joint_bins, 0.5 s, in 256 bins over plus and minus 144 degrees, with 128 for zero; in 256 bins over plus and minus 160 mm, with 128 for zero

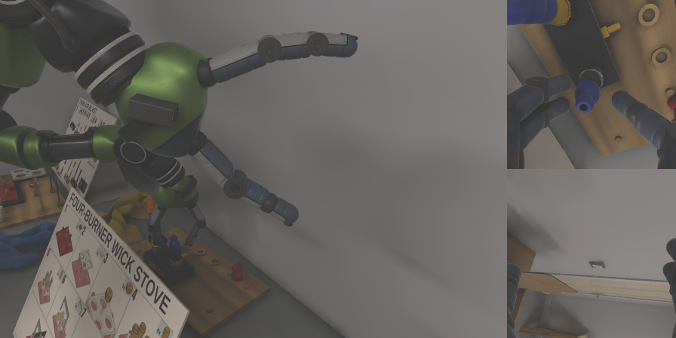R joints 5 13 127 0 -104 0, 651 -272 471, 97 -8 -24, 24 -2 97, 126, tips 0 -75 146, 12 74 147, -12 74 147. L joints -13 -6 103 -14 -64 -156, 466 156 105, -8 -1 -100, 98 16 -8, 37, tips 0 27 146, 12 -27 147, -12 -27 146. Torso joints 826. Base. Camera 589 -571 562, 6 93 -37, 100 -6 0

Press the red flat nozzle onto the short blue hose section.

128 128 128 128 128 128 255 128 128 128 128 128 128 128 128 128 125 137 122 112 113 156 74 128 128 128 128 128 128 128 128 128 128 128 128 128
